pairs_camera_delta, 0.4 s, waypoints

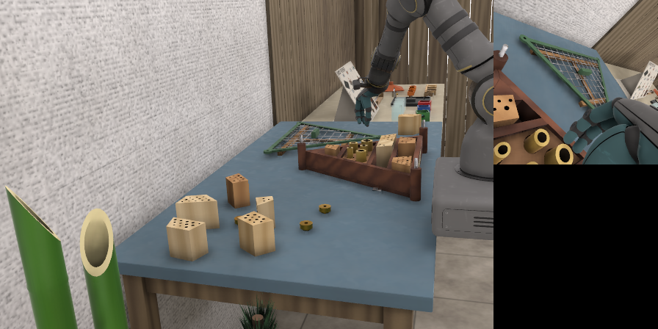R 343 -126 1520, 5 96 28, -17 -27 95, 24, tips 12 21 104, 20 58 105, 5 58 105. Base. Camera 491, -8 -96 -28

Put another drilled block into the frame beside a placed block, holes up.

position x=+1 y=+0 z=-1 rotation rx=+0.0 ry=+0.0 rz=+0.1 thumb thumb_x=+0 thumb_y=+0 thumb_z=+0 index index_x=+0 index_y=-1 index_z=+0 middle middle_x=+0 middle_y=-1 middle_z=+0 | base forward=+39 left=-1 turn_left=+0.0
